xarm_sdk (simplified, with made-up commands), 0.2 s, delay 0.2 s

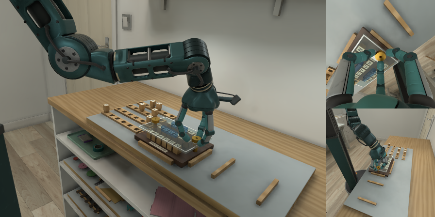R 195 -465 85, -1 0 -100, -91 42 1, 30, tips 0 -23 152, 20 12 152, -20 12 153. Base. Camera -396 -437 402, 92 11 -37, 14 -99 6
arm.set_servo_cartesian([194.9, -464.8, 84.7, 179.5, -0.3, -115.0])
arm.set_gripper_position(174)
arm.move_thumb(0.0, -23.4, 152.0)
arm.move_index(20.4, 11.8, 152.2)
arm.move_middle(-20.1, 11.6, 152.7)
base.move(0.0, 0.0, 0.0)

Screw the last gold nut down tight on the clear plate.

arm.set_servo_cartesian([195.8, -466.6, 84.8, 179.6, -0.3, -63.4])
arm.set_gripper_position(157)
arm.move_thumb(0.0, -21.4, 153.0)
arm.move_index(18.4, 10.8, 153.2)
arm.move_middle(-17.1, 9.6, 152.7)
